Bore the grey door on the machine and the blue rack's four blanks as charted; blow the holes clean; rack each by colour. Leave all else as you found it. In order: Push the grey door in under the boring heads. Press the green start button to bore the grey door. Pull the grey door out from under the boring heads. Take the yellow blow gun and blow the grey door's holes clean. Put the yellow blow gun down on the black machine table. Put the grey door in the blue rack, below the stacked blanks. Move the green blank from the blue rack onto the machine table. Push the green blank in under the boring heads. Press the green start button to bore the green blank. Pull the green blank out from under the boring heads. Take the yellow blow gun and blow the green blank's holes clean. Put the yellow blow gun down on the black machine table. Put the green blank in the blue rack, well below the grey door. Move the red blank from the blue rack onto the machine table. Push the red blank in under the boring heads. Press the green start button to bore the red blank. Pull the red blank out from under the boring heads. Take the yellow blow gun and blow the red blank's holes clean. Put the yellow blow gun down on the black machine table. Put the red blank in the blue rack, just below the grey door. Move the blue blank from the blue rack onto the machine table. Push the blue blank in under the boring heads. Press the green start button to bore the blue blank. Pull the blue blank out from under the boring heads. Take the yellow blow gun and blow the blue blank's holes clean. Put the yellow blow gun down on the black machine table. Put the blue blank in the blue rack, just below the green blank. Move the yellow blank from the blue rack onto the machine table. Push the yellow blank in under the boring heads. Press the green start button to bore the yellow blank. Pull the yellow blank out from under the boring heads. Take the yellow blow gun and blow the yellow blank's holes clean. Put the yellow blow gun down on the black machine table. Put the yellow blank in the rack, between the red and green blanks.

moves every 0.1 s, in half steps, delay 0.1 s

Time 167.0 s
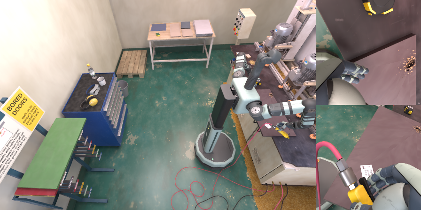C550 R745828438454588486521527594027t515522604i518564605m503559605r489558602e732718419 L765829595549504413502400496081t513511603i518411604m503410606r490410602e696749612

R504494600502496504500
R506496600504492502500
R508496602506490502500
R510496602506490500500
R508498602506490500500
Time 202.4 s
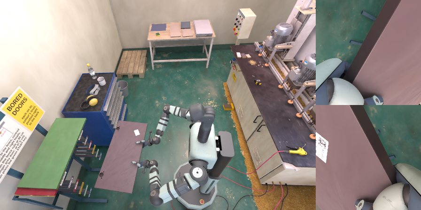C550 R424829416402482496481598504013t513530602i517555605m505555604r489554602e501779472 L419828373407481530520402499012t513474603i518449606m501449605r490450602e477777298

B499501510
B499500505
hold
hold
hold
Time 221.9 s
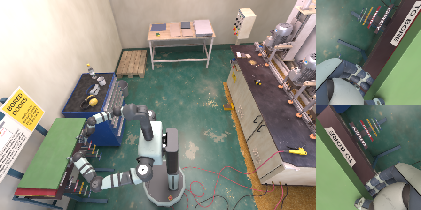C550 R304790415401514491514599500012t513531604i515555605m503556605r490557602e392761461 L301790372403514522486401501026t512477604i517440605m503438606r490444602e385758316

Lt505462480
hold
hold
hold
Lt504462480
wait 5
Lm501520491
hold
hold
L502502500
R508500498 L506502500
R516500499 L514502499
R528500497 L528502497
R544498498 L542500496
R556498496 L554500496t504461480i500523492
R560498496e507496514 L560498496
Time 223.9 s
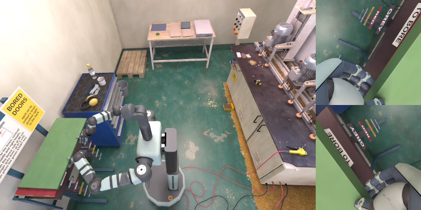C550 R307791415401514491514599499012t513531604i515555605m503556605r489557602e393762463 L303791371403513522486401500026t512477604i517440605m503438606r490445602e386759313

R556498496e505488516 L558498496
R552498498e505480518 L552498496
R548498498e505476514 L548498496t504462480e507490484
R544498498e506480510 L546498496e507480484
R538498498t504538475r500494498e504484508 L540498498e502482490
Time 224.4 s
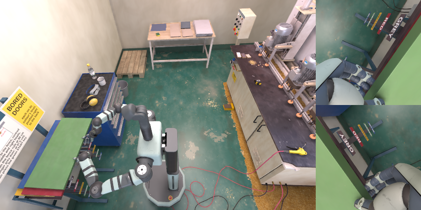C550 R318790414401514491514599499012t513531604i515555605m503556605r489557602e395758468 L314791371403514522486401500026t512477604i517440605m503438606r490445602e387759308

R528498499e500488504 L530498497e500488494
R518498499e502492502 L520498499
Re502498500
Li500524491
R510498500
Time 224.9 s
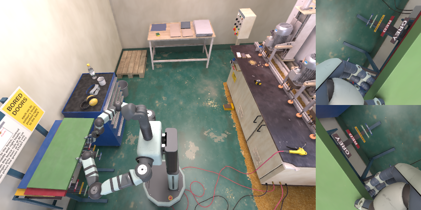C550 R324790414401514491514599499012t512531604i515555605m503556605r489557602e396754469 L320791370403514522486401500026t512477604i517440605m503438606r490445602e388755306

hold
Lt504462479i498530488m500507499r500503500
Rt503532481i502479491m501489496r500496499 Lt503468485i498525492m500505499
Rt501514495i501492498m500496499r500498500 L508502496498500502500t501487496i499510498m500502499r500501500
R508498500500498502500t500499500i498500500m499500500r500501500e502496504 L508502498498500504500t500501500i500499500m500500499r500498500e502494498
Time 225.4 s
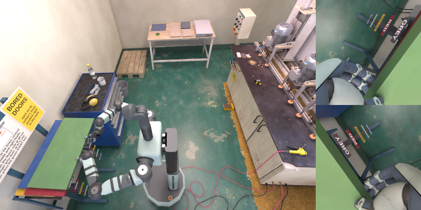C550 R324790414401514491514599499012t512530604i520554605m503556605r489557602e396754469 L320790370403513522486401500019t512475604i518438606m503449602r490447602e388756306

R506498500502498508500i495501500m500501500e504494506 L508502498498500508500m500499499r500497500e504492494
R504498500502498510500i498501500r500501500 L506502500500500510500i501498500r500497500e502494494
R500500498500500512500t500500499i499501500m500501500r500502500 L500502500502500512500t500500499m500499500r500497500
R498502500500500512500t500498499i499502499m500502499r500503500 L496504500502502512500t500501500i500497500m500497500r500496500
R496502500502498512500t500492500i500506499m500506499r500506500 L496504500500502512500t500508500i500494500m500492501r500492500
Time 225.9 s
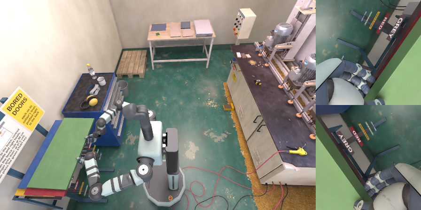C550 R324790414401506490506600500017t512528604i515558605m503558606r489559602e397754471 L321791370403505523495400500023t512478604i519437606m503447602r490443602e389754304

R492502502502498512500t501486500i501509500m500509500r500509500 L492502500500502512500t501510500i499492499m500491502r500493500
R482502501500498512500i502509501m500508501r501508500 L478502501500502512500t501508501i499491500m500492503
R470502503500500510500t500492500i502505500m500504500 L464502501502500510500t500503500i499493499
R454500504502500508500r501501500 L454500502502500508500i499500500m500494503
R446502504502500506500i502505501m500499500r500498500 L444500502500500508500t500499500i500504500m500493504
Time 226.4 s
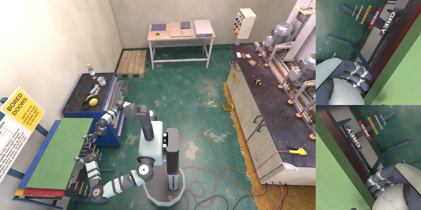C550 R320790414401496489496600500039t513514604i516565605m503567605r490568602e398757473 L317791371403496524504400500040t513487604i517428605m503440602r490435603e390757302

R448502504500500506500m500498500 L446500502500498506500i500505500m500492504
R456502504500500506500r500497500 L454502500502498506500i501505500m501491504
R468502503500500508500i501504500 L466502501502500508500m501490504
R478502501500500510500r500499500 L474502499500500512500i500503500m501489504
R486502501502500510500 L482502499500500510500m500488504
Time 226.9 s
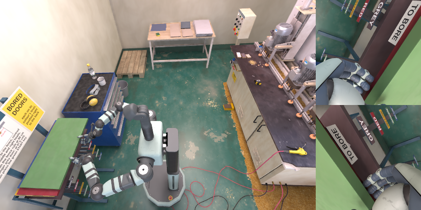C550 R309791415401490489490599501040t512514604i518567605m503565605r490565602e397758471 L306791371404489524511401499037t513486604i518434605m504440604r490435603e389758305

R490502502502500508500 L486502499502498508500
Lm500487503
R494500502500500502500 Lm500486503
Li500502501
Lm499486503
Lm499486503
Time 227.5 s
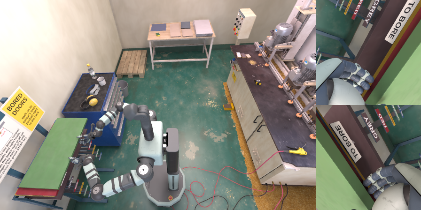C550 R308791414402485489485599501041t512514604i518568605m503565605r490565602e397759471 L305791371404485524515401499038t513486604i517435605m504438605r490435603e389759304

Ri500501500 L488500500500502500500i500502500m499486503
R494500504498502500500 L488498504m500503499
R492496504498506498500i500503501 L490496506498506500500m500509498
R490494506500510498500 L486496507498508498500i500502499m500509498
R486494505500510498500i500504501 L478496505500508496500m500505499
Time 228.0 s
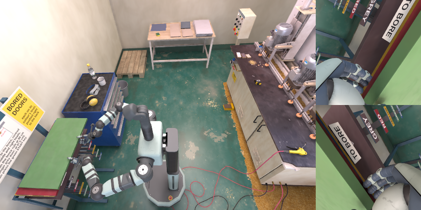C550 R307791415401487491487599501039t512514604i517566605m503565605r490565602e396759470 L302791372405485526515401499041t513486604i517435606m503430607r490435603e388759305

R484496507498510498500i501504501 L476498507500510496500
R482496507498512498500 L474498509500512496500
R484498507500512496500 L470494509500510496500
R484500509500512496500 L464492511500510496500
R486500507498510496500i501501500 L461492512500510498500i501500501
